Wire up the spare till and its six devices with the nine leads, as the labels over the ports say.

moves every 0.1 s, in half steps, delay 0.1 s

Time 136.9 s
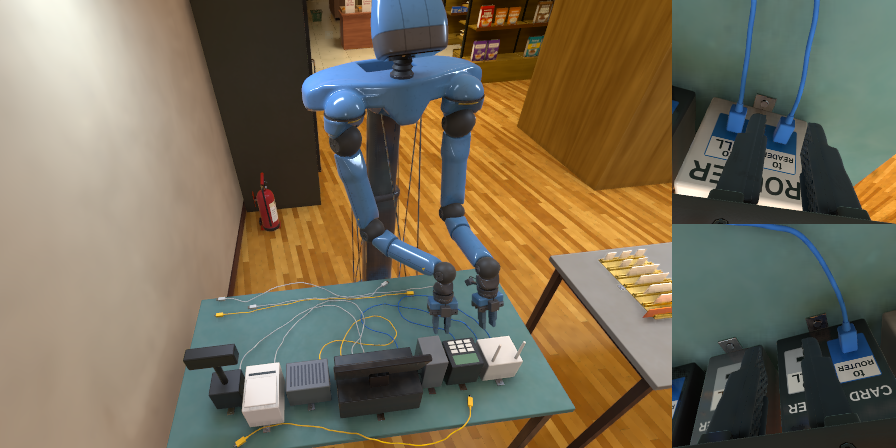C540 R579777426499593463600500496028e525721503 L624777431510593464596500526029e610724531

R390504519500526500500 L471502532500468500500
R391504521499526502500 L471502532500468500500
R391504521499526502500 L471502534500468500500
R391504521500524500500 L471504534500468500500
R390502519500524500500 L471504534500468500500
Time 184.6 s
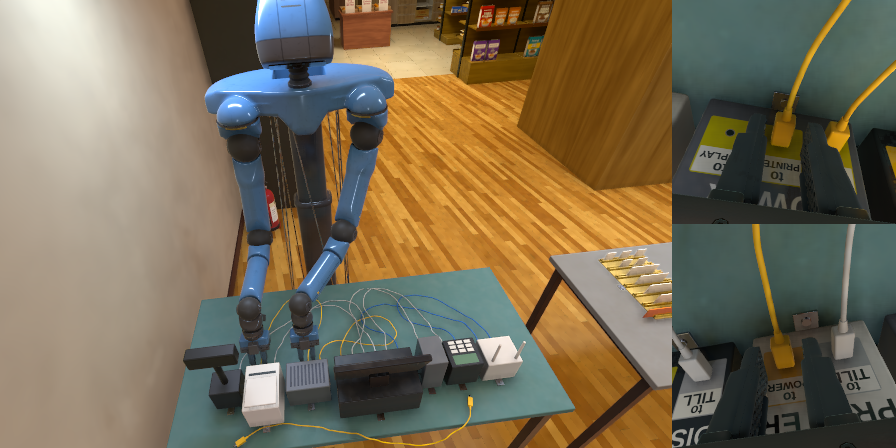C540 R421782401504593463599500511028e415724501 L463784404504593463599500511029e498712494

R497412526 L509456525
R498404518 L523456527498498500500
R494402513502510500500 L540462524498496500500
R491412513504520500500 L554468522498494500500
R489438511506528501500 L562470521498494500500
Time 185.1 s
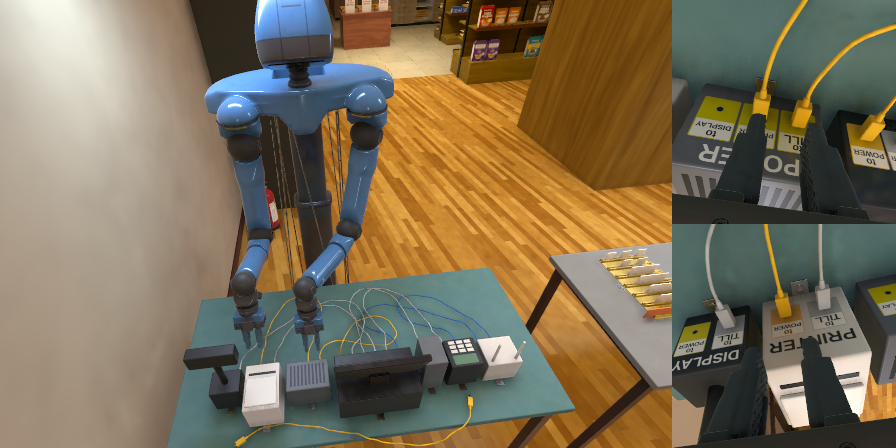C540 R420757407503593463600499506028e415724505 L469773411505592462599500513029e503718502

R487464509506532501500 L564472521498494498500
R485476510506536501500 L562472521498494498500
R483480510506536499500 L560472521498494500500
R485480510506536499500 L562472519498492500500
R485480510506536499500 L562472519498492498500
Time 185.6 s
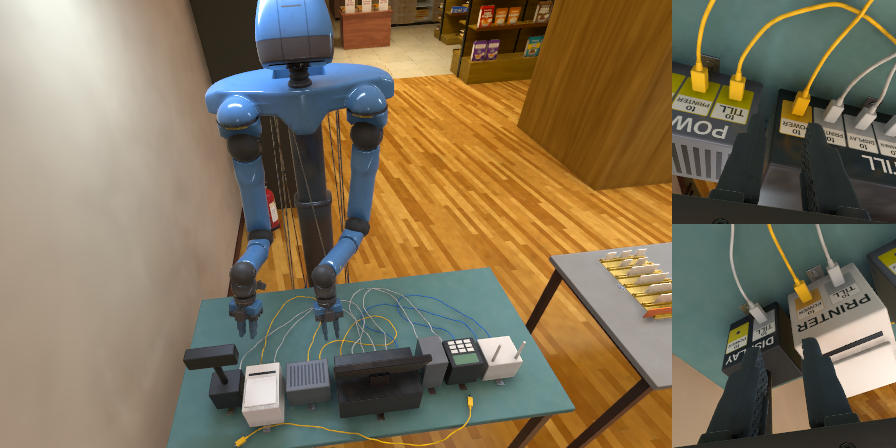C540 R416748410492595470597500474028e416723501 L486765417507592460598500519029e511723512

R487480511506536499500 L562472521498494498500
R487480511506536499500 L562474521498494500500
R487482511504536496500 L562472521498494500500
R487482511504534496500 L562472521496494498500
R485480508500534496500 L562472521496492498500
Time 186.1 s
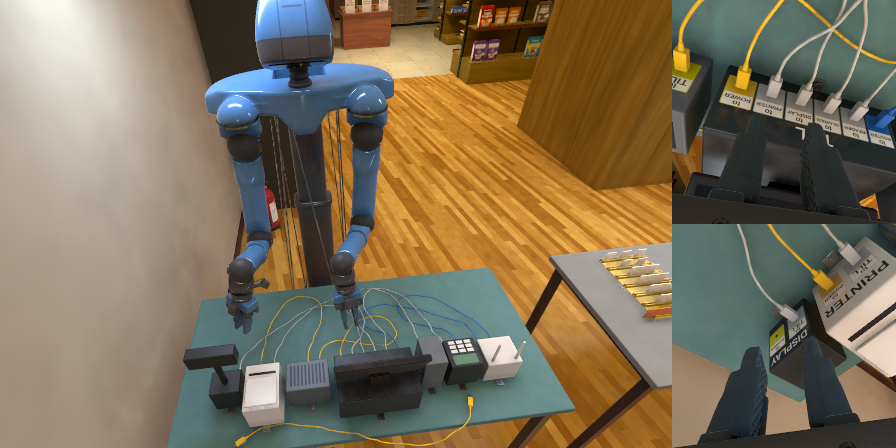C540 R412743412485597479582500443028e416722497 L503757422510591459597500524029e517725520

R485480508494534495500 L562472521498492498500
R487480509490534495500 L562472521498494498500
R489480509489532495500 L562472521498494500500
R489480507489532495500 L562472521498494500500
R487480507487532494500 L562472521498494498500
